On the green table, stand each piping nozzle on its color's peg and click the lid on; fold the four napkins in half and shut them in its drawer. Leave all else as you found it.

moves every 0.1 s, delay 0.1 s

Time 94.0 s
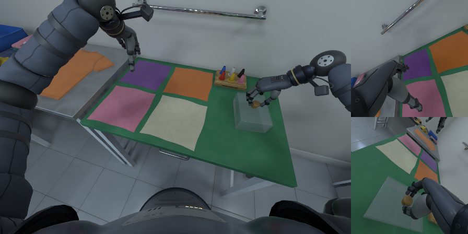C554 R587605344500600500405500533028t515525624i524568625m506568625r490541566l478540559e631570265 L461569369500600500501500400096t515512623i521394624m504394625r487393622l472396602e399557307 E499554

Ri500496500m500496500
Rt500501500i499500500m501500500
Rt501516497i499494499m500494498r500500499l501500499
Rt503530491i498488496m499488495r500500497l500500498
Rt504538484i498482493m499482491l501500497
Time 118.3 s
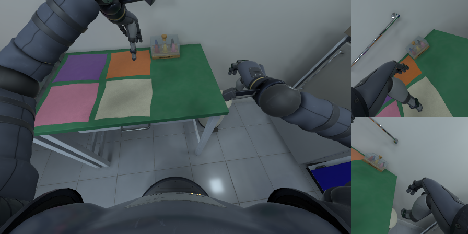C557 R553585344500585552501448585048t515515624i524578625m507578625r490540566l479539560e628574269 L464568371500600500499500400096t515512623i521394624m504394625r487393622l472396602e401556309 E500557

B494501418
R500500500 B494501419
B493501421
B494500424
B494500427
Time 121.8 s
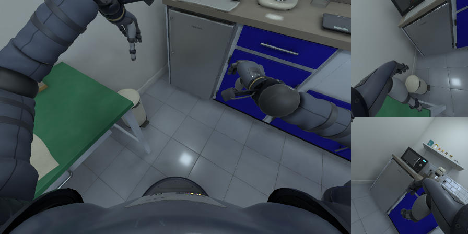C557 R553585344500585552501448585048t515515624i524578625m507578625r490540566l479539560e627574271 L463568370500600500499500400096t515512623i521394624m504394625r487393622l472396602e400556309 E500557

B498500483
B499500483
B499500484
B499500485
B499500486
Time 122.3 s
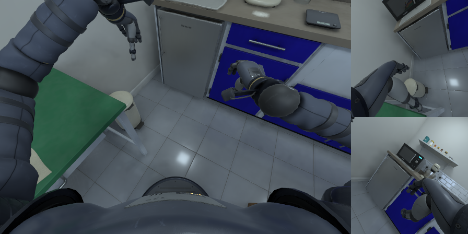C557 R553585344500585552501448585048t515515624i524578625m507578625r490540566l479539560e627574270 L463568370500600500499500400096t515512623i521394624m504394625r487393622l472396602e400556309 E500557

B499500487
B499500488
B499500489
B499500490
B499500491
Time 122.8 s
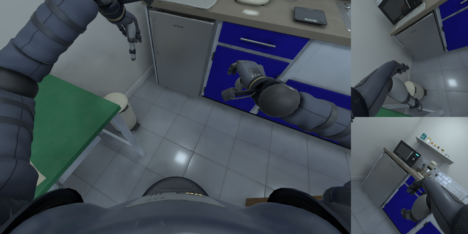C557 R553585344500585552501448585048t515515624i524578625m507578625r490540566l479539560e627574269 L463568370500600500499500400096t515512623i521394624m504394625r487393622l472396602e401556309 E500557

B499500493
B500500494
B500500495
hold
hold
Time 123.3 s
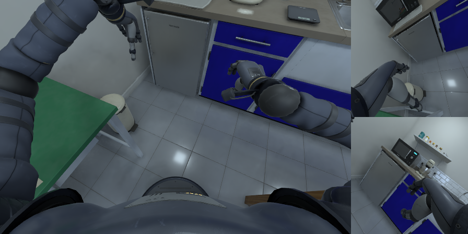C557 R553585344500585552501448585048t515515624i524578625m507578625r490540566l479539560e627574270 L463568370500600500499500400096t515512623i521394624m504394625r487393622l472396602e401556309 E500557

hold
hold
hold
hold
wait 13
R499500504
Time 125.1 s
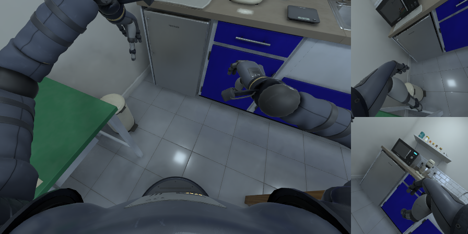C557 R553585344500585552501448585048t515515624i524578625m507578625r490540566l479539560e627574270 L463568370500600500499500400096t515512623i521394624m504394625r487393622l472396602e401556309 E500557

R498500509
R497500515
R496500520501500500500
R494500526
R493500532
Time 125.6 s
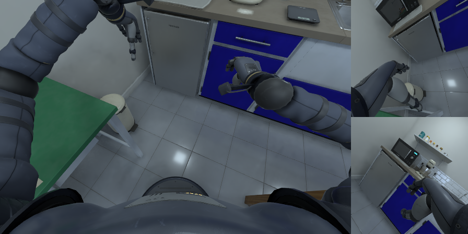C557 R552585352500585552501448585048t515515624i524578625m507578625r490540566l479539560e623577275 L463568370500600500499500400096t515512623i521394624m504394625r487393622l472396602e401556309 E500557

R492500539501500500500
R491500543e481505524
R490500545502500500500e479503525
R490499547e477503525
R490499547e477502524
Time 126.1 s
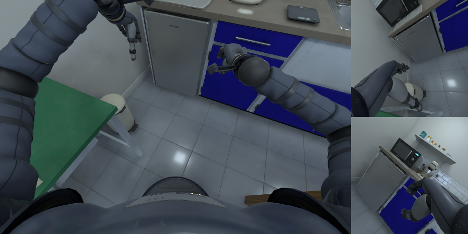C557 R547585375501584554501446584048t515515624i524578625m507578625r490540566l479539560e612580289 L463568370500600500499500400096t515512623i521394624m504394625r487393622l472396602e401556309 E500557

R490500547502500500500e476500523
R490500546
R491500544502500500500
R492500539
R493500534
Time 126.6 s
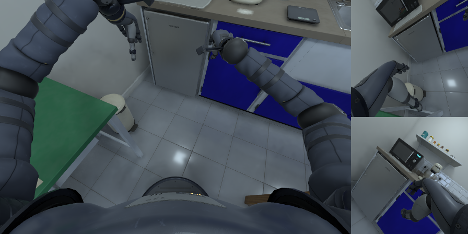C557 R542585398501584555501445584048t515515624i524578625m507578625r490540566l479539560e601580299 L463569370500600500499500400096t515512623i521394624m504394625r487393622l472396602e401556309 E500557

R494499527
R495499521502500500500
R497499515
R499500509
R499500504
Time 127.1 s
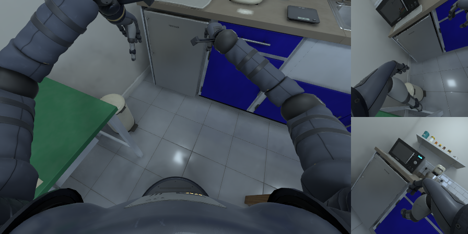C557 R539585413501583556500444583048t515515624i524578625m507578625r490540566l479539560e591578306 L463569370500600500499500400096t515512623i521394624m504394625r487393622l472396602e401556309 E500557

hold
hold
hold
B497500500
B489500500
B477500500
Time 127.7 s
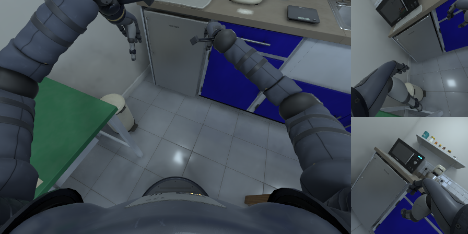C557 R539586413501583556500444583048t515515624i524578625m507578625r490540566l479539560e591578305 L463569370500600500499500400096t515512623i521394624m504394625r487393622l472396602e401556307 E500557

B465500500
B455500500
B447500500
B441500500
B438500500
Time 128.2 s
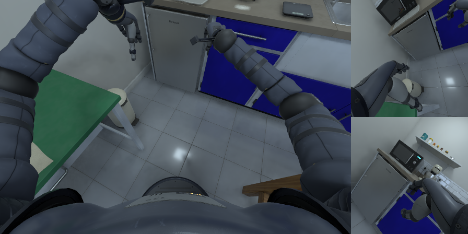C557 R539586413501583556500444583048t515515624i524578625m507578625r490540566l479539560e591578303 L463569370500600500499500400096t515512623i521394624m504394625r487393622l472396602e401556305 E500557

B437500500
B437500500
B441500500
B447500500
B456500500
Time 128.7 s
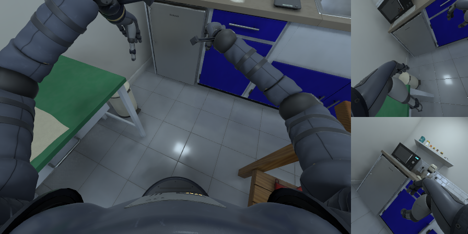C557 R539585413501582557500443582048t515515624i524578625m507578625r490540566l479539560e591578307 L463568371500600500499500400096t515512623i521394624m504394625r487393622l472396602e401556310 E500557

B466500501
B477500501
B488500500
B497500503
B501500510
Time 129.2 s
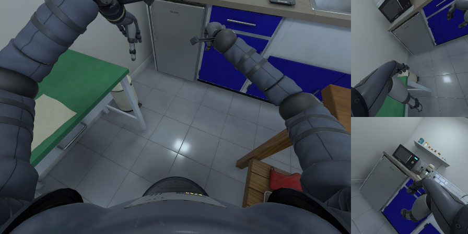C557 R539585413501582557500443582048t515515624i524578625m507578625r490540566l479539560e591579307 L463568371500600500499500400096t515512623i521394624m504394625r487393622l472396602e400556310 E500557

B501500519
B500500528
R498498499 L498499498 B500500537
B500500544
B500500551
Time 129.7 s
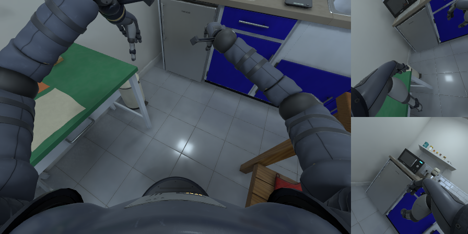C557 R539585413501582557500443582048t515515624i524578625m507578625r490540566l479539560e590578306 L463568370500600500499500400096t515512623i521394624m504394625r487393622l472396602e400556309 E500557

R499500500 L499500500 B500500558
B500500564
B500500569
R499500500 B500500573
R499500500 B500500576
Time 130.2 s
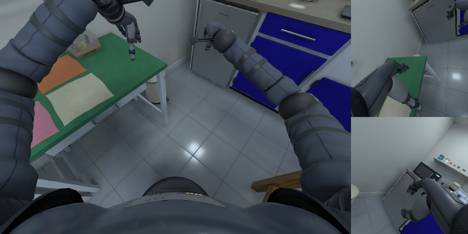C557 R539585413501582557500443582048t515515624i524578625m507578625r490540566l479539560e588578309 L463568370500600500499500400096t515512623i521394624m504394625r487393622l472396602e398556306 E500557

Re502496501 B500500579
L499500499 B500500580
B500500581
B500500580
B500500579
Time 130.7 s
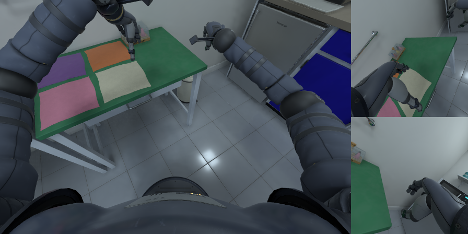C557 R538585413501582557500443582048t515515624i524578625m507578625r490540566l479539560e591577307 L463568370500600500499500400096t515512623i521394624m504394625r487393622l472396602e400556309 E500557

B500500576
B500500573
B500500568
L501499500 B500500563
B500500557
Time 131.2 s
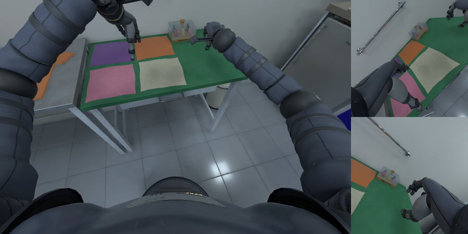C557 R538585413501583556500444583048t515515624i524578625m507578625r490540566l479539560e591577307 L463568370500600500499500400096t515512623i521394624m504394625r487393622l472396602e400556309 E500557

B500500550
R502500500 L501500500 B500500542
B500500535
B500500527
R501500499 L501500500 B500500518
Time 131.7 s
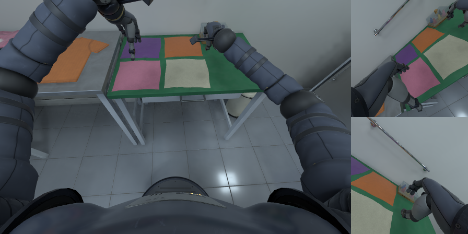C557 R539585413501582557500443582048t515515624i524578625m507578625r490540566l479539560e591577307 L463568370500600500499500400096t515512623i521394624m504394625r487393622l472396602e401556309 E500557

R502499499 L502500500 B500500508
hold
hold
hold
R499500500
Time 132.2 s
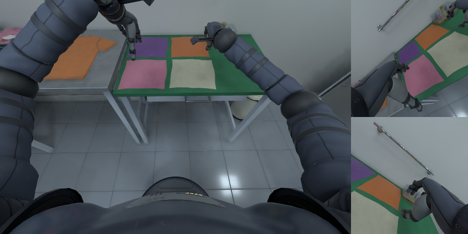C557 R539585413501582557501443582048t515515624i524578625m507578625r490540566l479539560e591577306 L463568370500600500499500400096t515512623i521394624m504394625r487393622l472396602e401556309 E500557

hold
hold
Ri500501500
Rt500497501i500505501m500502500r500499501
Rt500488502i499512502m499510502r499499515l501498506
Rt500479500i498521500m498520501r498512541l500502528
